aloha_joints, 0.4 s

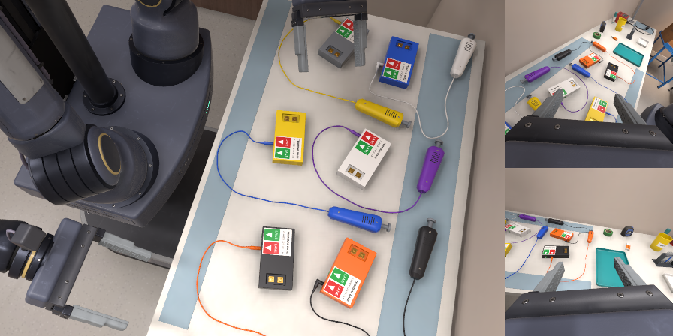R joints 58 -40 -31 146 54 62 43, 220 -356 983, 91 -2 -41, 8 -97 24, 90. L joints -9 3 -8 120 48 44 89, 411 80 993, 32 -76 -56, -87 -48 15, 92. Torso joints 410. Base. Camera 398 -372 1626, -9 34 -94, 96 28 1
[-0.157, 0.059, -0.134, 2.101, 0.843, 0.776, 1.550, 0.84, 1.012, -0.694, -0.549, 2.544, 0.943, 1.075, 0.745, 0.82, 0.410, 0.000, 0.000, 0.000]

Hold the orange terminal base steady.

[-0.189, 0.304, -0.085, 1.885, 0.847, 0.821, 1.494, 0.70, 1.001, -0.582, -0.131, 2.596, 1.125, 0.685, 0.897, 0.21, 0.410, 0.000, 0.000, 0.000]
